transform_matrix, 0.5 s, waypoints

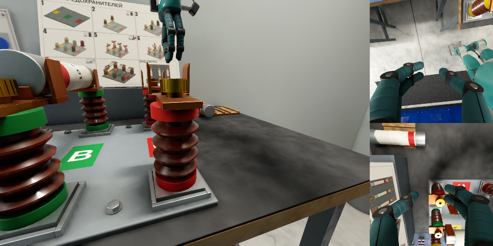R 590 -210 203, -2 -2 -100, -99 11 2, 49, tips 0 -34 145, 12 33 147, -12 32 146. L 272 405 240, -1 0 -100, -36 -93 0, 29, tips 0 24 146, 12 -22 146, -12 -23 147. Base. Camera 180 -43 142, 85 -44 -29, -46 -89 0
right matrix: -0.114 -0.993 -0.021 0.590 -0.993 0.114 -0.022 -0.210 0.024 0.018 -1.000 0.203; gripper: 0.049; thumb: 0.000 -0.034 0.145; index: 0.012 0.033 0.147; middle: -0.012 0.032 0.146
left matrix: 0.932 -0.362 -0.010 0.272 -0.362 -0.932 0.003 0.405 -0.010 0.001 -1.000 0.240; gripper: 0.029; thumb: 0.000 0.024 0.146; index: 0.012 -0.022 0.146; middle: -0.012 -0.023 0.147
base: 0.000 0.000 0.000

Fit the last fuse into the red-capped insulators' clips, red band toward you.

right matrix: 0.733 -0.601 0.318 0.653 -0.609 -0.788 -0.088 -0.335 0.304 -0.129 -0.944 0.156; thumb: 0.000 -0.033 0.145; index: 0.012 0.032 0.146
left matrix: 0.932 -0.362 -0.010 0.272 -0.362 -0.932 0.004 0.405 -0.010 0.000 -1.000 0.241; index: 0.012 -0.022 0.147
